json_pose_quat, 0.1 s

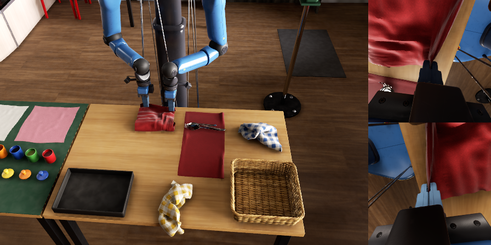R 255 -89 35, 10 0 -99, 99 0 10, 5. L 277 48 35, 10 -1 -99, -99 0 -10, 3. Base. Camera 1457 268 1156, -69 -9 -72, -10 99 -3
{"right": {"position": [0.255, -0.089, 0.035], "rotation": [0.036, 0.706, 0.706, 0.038], "gripper": 0.005}, "left": {"position": [0.277, 0.048, 0.035], "rotation": [0.033, -0.707, 0.706, -0.038], "gripper": 0.003}, "base": [0.000, 0.000, 0.000]}

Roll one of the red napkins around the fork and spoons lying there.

{"right": {"position": [0.254, -0.089, 0.035], "rotation": [0.035, 0.707, 0.706, 0.037], "gripper": 0.026}, "left": {"rotation": [0.033, -0.707, 0.706, -0.036], "gripper": 0.026}}
